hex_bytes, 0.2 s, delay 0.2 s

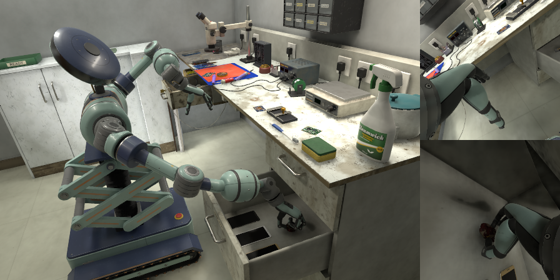R 243 899 836, -7 97 -24, 97 0 -25, 18, tips 17 24 107, 17 69 108, 6 45 63, -10 43 56. L -103 518 1260, 0 100 0, -95 0 -31, 96, tips 15 12 123, 21 -106 124, 4 -106 125, -13 -107 122. Camera 910, -5 48 88, 100 9 0

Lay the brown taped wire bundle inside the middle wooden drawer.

80C80480E800800800F7F7FE7E38037FD82C8068007FF7F3800800800800800800800800800000800800800800800800800800800800800800
